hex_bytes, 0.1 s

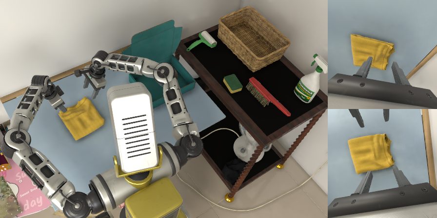R -250 1323 986, -31 95 -9, -59 -12 80, 58. L -369 1326 907, 16 97 19, -61 -5 79, 55. Base. Camera 1460, 6 82 56, 100 -7 0

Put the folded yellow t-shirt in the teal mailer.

7EC76B8277E58157AC80B8277848257F684979D7F5800800800
